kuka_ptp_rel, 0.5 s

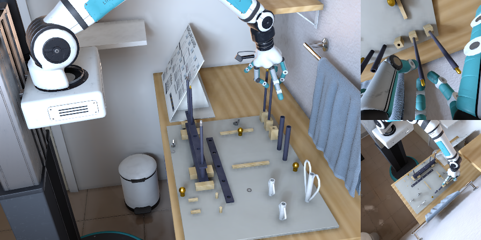R joints -13 55 76 -1 34 4, 754 153 958, 25 5 -97, 95 16 26, 26, tips 0 -21 146, 113 -37 129, 12 17 146, -13 17 147, -112 -36 130. Torso joints 801. Camera 199 -989 1635, 15 82 -55, 97 -22 -6

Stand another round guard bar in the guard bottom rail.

PTP_REL {A1 -0.03, A2 2.33, A3 -0.81, A4 -0.05, A5 -1.50, A6 0.09}
GRIP(17.0)
SET_thumb({thumb_x 0.0, thumb_y 5.6, thumb_z 0.0})
SET_middle({middle_x -3.8, middle_y -5.0, middle_z 0.0})
SET_ring({ring_x 3.9, ring_y -4.9, ring_z 0.2})
